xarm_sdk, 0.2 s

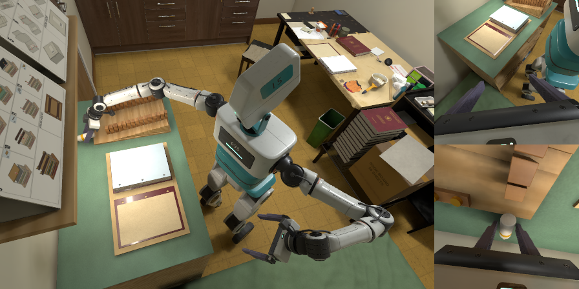R 571 -688 22, 47 -16 -87, 33 95 0, 52. L 307 293 259, 13 -58 -80, -93 -35 10, 128. Base. Camera 658 325 1151, -46 -38 -80, -75 66 12
right.set_servo_cartesian([571.4, -687.9, 22.2, -179.8, 29.6, 161.1])
right.set_gripper_position(345)
left.set_servo_cartesian([306.6, 293.1, 258.5, 173.2, -35.9, -65.3])
left.set_gripper_position(850)
base.move(0.0, 0.0, 0.0)

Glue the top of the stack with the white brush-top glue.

right.set_servo_cartesian([571.1, -688.2, 22.4, -179.9, 29.6, 161.2])
right.set_gripper_position(325)
left.set_servo_cartesian([306.5, 293.2, 258.5, 173.1, -36.0, -65.3])
